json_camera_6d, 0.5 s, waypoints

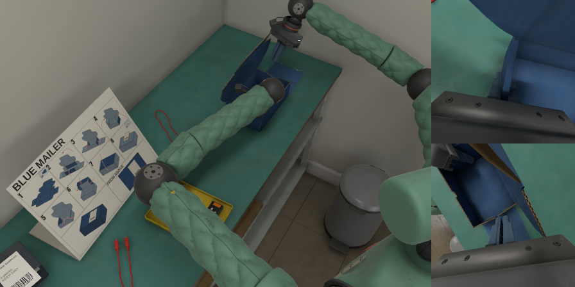R 223 -324 1562, -34 73 59, -63 -64 43, 4. L 90 -95 1519, -43 35 83, 54 -64 55, 10. Base. Camera 1127, 1 -64 -77
{"right": {"position": [0.223, -0.324, 1.562], "rotation": [-0.694, 0.227, -0.684, -0.634, -0.643, 0.430], "gripper": 0.004}, "left": {"position": [0.090, -0.095, 1.519], "rotation": [-0.724, -0.685, -0.080, 0.543, -0.637, 0.547], "gripper": 0.010}, "base": [0.000, 0.000, 0.000]}

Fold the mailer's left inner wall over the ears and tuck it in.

{"right": {"position": [0.176, -0.367, 1.560], "rotation": [-0.760, -0.080, -0.645, -0.400, -0.725, 0.561], "gripper": 0.000}, "left": {"position": [0.088, -0.093, 1.524], "rotation": [-0.715, -0.692, -0.104, 0.541, -0.641, 0.544], "gripper": 0.008}, "base": [0.000, 0.000, 0.000]}
